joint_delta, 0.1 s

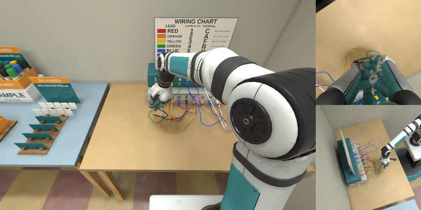R joints -18 9 105 9 62 6, 524 184 1037, 3 15 -99, 99 13 5, 16, tips 0 25 106, 15 -4 148, 4 11 148, 4 -11 124, 24 9 78. Torso joints 608. Base. Head 0 45. Camera 23 188 1557, 71 0 -71, 0 -100 0

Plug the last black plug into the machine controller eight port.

R499495503492487614505t500503493i496508497m503489496r508494489l498497513
